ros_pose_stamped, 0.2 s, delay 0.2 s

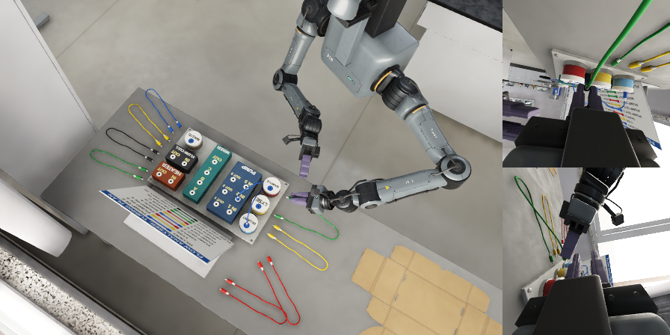R 470 263 905, 71 70 0, 0 0 100, 20. L 541 311 850, 50 -65 -57, 80 60 0, 11. Base. Camera 1021 625 2249, -27 -33 -91, -83 56 4
right_pose: {position: {x: 0.4697, y: 0.2632, z: 0.9052}, orientation: {x: 0.273, y: 0.651, z: 0.654, w: 0.273}}
right_gripper: {position: 0.0200}
left_pose: {position: {x: 0.5413, y: 0.3112, z: 0.8502}, orientation: {x: 0.396, y: 0.794, z: -0.204, w: 0.414}}
left_gripper: {position: 0.0112}
base: {forward: 0.0000, left: 0.0000, turn_left: 0.000}

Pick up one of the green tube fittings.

right_pose: {position: {x: 0.4699, y: 0.2628, z: 0.9051}, orientation: {x: 0.273, y: 0.651, z: 0.653, w: 0.273}}
left_pose: {position: {x: 0.4880, y: 0.3191, z: 0.9046}, orientation: {x: 0.354, y: 0.813, z: -0.184, w: 0.424}}
left_gripper: {position: 0.0000}
base: {forward: -0.0002, left: -0.0002, turn_left: 0.000}
